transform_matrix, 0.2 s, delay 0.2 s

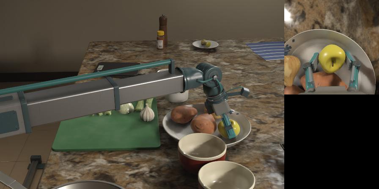R 968 343 37, 38 5 -92, -1 -100 -6, 71. Camera 669 -881 738, 0 91 -42, 100 -1 -2
matrix: 0.924 -0.013 0.383 0.968 -0.036 -0.998 0.054 0.343 0.382 -0.064 -0.922 0.037; gripper: 0.071

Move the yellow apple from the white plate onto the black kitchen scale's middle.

matrix: 0.924 -0.005 0.383 0.978 -0.029 -0.998 0.057 0.358 0.382 -0.064 -0.922 0.105; gripper: 0.066
